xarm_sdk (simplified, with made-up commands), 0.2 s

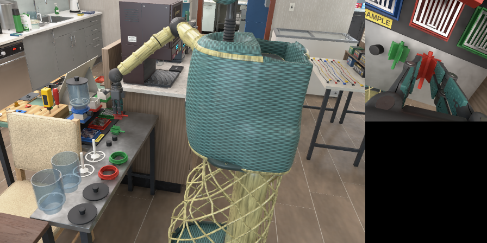R 661 -501 124, -1 1 -100, -1 -100 -1, 29. Base. Camera 126 1157 952, 6 -88 -46, -99 -10 4
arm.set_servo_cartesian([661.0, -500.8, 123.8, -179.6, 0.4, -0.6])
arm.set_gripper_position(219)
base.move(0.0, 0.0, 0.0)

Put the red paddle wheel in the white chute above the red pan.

arm.set_servo_cartesian([688.7, -497.6, 179.2, -180.0, 0.6, -1.6])
arm.set_gripper_position(2)
